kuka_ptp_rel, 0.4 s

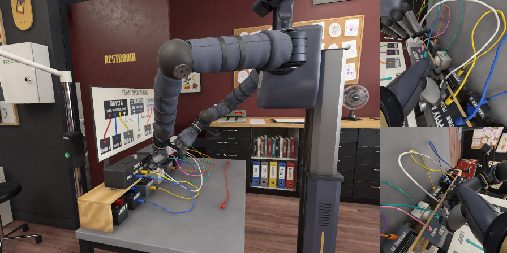R joints 48 30 -85 109 12 -51 -16, 497 5 162, 73 -13 -67, 0 98 -19, 1, tips 16 35 106, 18 57 108, 6 45 62, -10 43 55, -22 42 50. L joints 86 35 -131 93 30 -12 5, 565 145 120, 56 15 -81, 1 98 19, 1, tips 18 -35 107, 19 -57 108, 7 -45 63, -10 -43 56, -22 -42 51. Torso joints 853. Base. Camera 180 901 435, 26 -95 -16, -96 -26 -3

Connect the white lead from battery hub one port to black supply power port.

R: PTP_REL {A1 -0.10, A2 -0.23, A3 -0.07, A4 -0.46, A5 -0.10, A6 0.21, A7 -0.01}
R: GRIP(0.3)
L: PTP_REL {A1 3.39, A2 -5.96, A3 -4.07, A4 0.25, A5 4.75, A6 -8.79, A7 -2.80}
L: GRIP(0.0)
L: SET_thumb({thumb_x -0.8, thumb_y 1.8, thumb_z 1.1})
L: SET_index({index_x -0.6, index_y -1.2, index_z 2.0})
L: SET_middle({middle_x 0.0, middle_y -1.0, middle_z -1.8})
L: SET_ring({ring_x -0.9, ring_y -0.8, ring_z -0.8})
L: SET_little({little_x -0.5, little_y -0.6, little_z -1.6})
SET_torso({t1 1.8})
